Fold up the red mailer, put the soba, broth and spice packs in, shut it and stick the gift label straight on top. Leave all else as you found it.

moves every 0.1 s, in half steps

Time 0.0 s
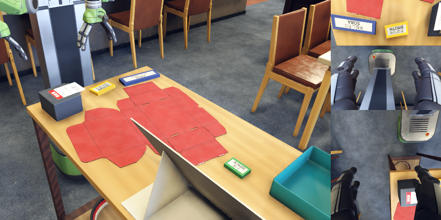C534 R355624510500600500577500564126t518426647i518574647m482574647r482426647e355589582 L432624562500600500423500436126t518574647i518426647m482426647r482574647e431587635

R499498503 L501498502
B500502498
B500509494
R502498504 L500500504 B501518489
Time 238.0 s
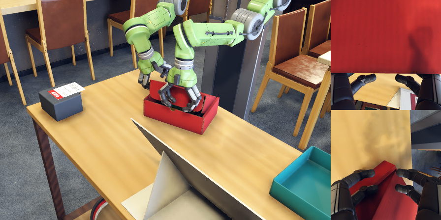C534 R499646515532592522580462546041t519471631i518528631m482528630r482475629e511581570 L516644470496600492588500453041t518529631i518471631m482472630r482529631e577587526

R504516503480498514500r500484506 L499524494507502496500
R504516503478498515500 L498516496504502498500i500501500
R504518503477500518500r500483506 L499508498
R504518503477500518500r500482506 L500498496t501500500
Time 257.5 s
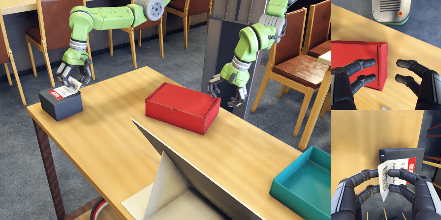C534 R417647506480596481431472433009t519485631i518510631m482512630r482489630e487586570 L556643483477597512585526454040t518528631i518472631m482472630r482529631e606596543

R507500505t500504500i500495500r500505500
R504500505t500505500i500495500m500495500r500505500
R504498505t500505500i500499500m500498500r500505500
Rt500505499m500501500r500500499
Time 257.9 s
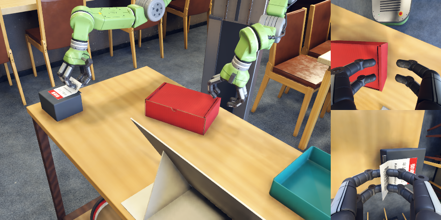C534 R417647507480596480431472434002t519491631i518509632m482509631r482493632e488587571 L556643483477597512585526454040t518528631i518472631m482472630r482529631e606596543

Rt500505500
Rt500501499i500496498m500498499r500503498
Rt500502498i500492496m500493497r500508497
Rt500504496i500488493m500489495r500511495
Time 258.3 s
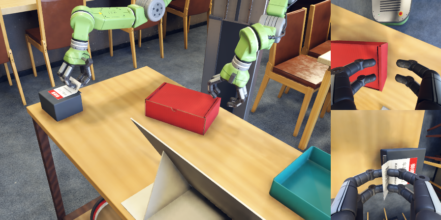C534 R417646507480596480431472434001t519493631i518510632m482510631r482493630e488587571 L556643483477597512585526454040t518528631i518472631m482472630r482529631e606596543

R501492502t500506495i500487492m500488494r500512494
R501484502t500505496
R499470498t500504497r500509495
R495458494i500491495
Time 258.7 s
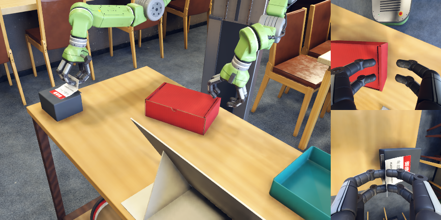C534 R417642506480596480431472433000t519494629i518506630m482508630r482496630e487587570 L556642483477597512585526454040t518528631i518472631m482472630r482529631e606596543

R487452486m500490494
R481450480t500503498
R479452479
R479452479
